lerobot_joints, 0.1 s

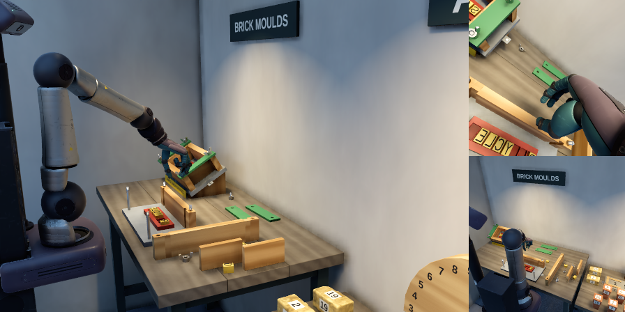R joints 4 1 35 115 -35 36 56, 449 177 174, 0 0 -100, 100 -3 0, 26, tips 15 27 124, 24 67 125, 6 68 125, -10 40 66, -21 39 59. Torso joints 614. Base. Camera -68 -1269 575, 45 87 -22, 89 -46 -2
{"j1.pos": 4.0, "j2.pos": 1.4, "j3.pos": 35.3, "j4.pos": 115.5, "j5.pos": -34.5, "j6.pos": 36.1, "j7.pos": 55.9, "grip.pos": 27, "thumb_x.pos": 15.1, "thumb_y.pos": 26.8, "thumb_z.pos": 124.4, "index_x.pos": 23.6, "index_y.pos": 67.3, "index_z.pos": 125.3, "middle_x.pos": 6.2, "middle_y.pos": 67.7, "middle_z.pos": 125.1, "ring_x.pos": -9.8, "ring_y.pos": 40.4, "ring_z.pos": 65.6, "little_x.pos": -21.2, "little_y.pos": 39.3, "little_z.pos": 59.2, "t1.pos": 613.7, "forward.pos": 0.0, "left.pos": 0.0, "turn_left.pos": 0.0}

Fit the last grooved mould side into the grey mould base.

{"j1.pos": 8.2, "j2.pos": -2.4, "j3.pos": 29.4, "j4.pos": 118.6, "j5.pos": -13.4, "j6.pos": 28.0, "j7.pos": 22.4, "grip.pos": 41, "thumb_x.pos": 14.8, "thumb_y.pos": 19.6, "thumb_z.pos": 123.9, "index_x.pos": 23.9, "index_y.pos": 73.7, "index_z.pos": 125.0, "middle_x.pos": 6.4, "middle_y.pos": 74.1, "middle_z.pos": 124.8, "ring_x.pos": -10.0, "ring_y.pos": 40.3, "ring_z.pos": 66.0, "little_x.pos": -20.8, "little_y.pos": 39.4, "little_z.pos": 59.1, "t1.pos": 613.6, "forward.pos": 0.0, "left.pos": 0.0, "turn_left.pos": 0.0}
